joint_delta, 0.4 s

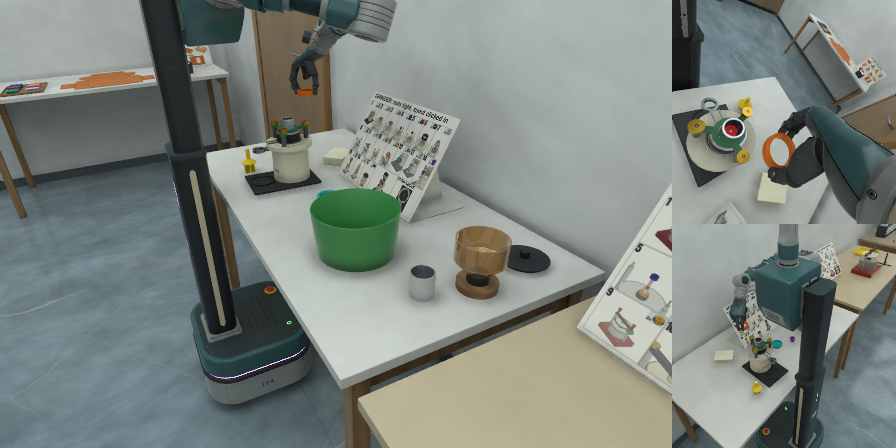R joints 72 39 -94 122 94 -56 -44, 307 33 1027, 0 0 -100, -51 86 0, 51, tips 14 11 125, 24 77 126, 6 77 125, -10 43 56, -22 42 51. Torso joints 844. Base. Camera -221 -1339 1333, 36 80 -48, 90 -43 -4

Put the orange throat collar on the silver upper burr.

R479465445538526421309485t502523497i499492499m500486497r500500500l500500500
